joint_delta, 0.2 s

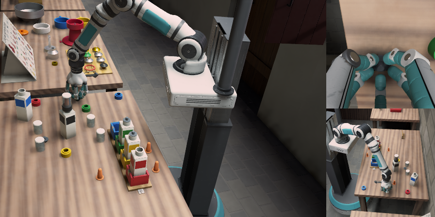R joints 22 59 90 0 31 -74, 586 -217 30, 0 0 -100, 62 78 0, 24, tips 0 -18 147, 19 -6 147, 12 16 147, -13 18 146, -18 -6 147. Torso joints 771. Base. Camera 395 1407 1093, -14 -81 -56, -99 9 11

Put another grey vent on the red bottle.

R500499501500499500491t500505500i495502500m497496500r503496500l505502500
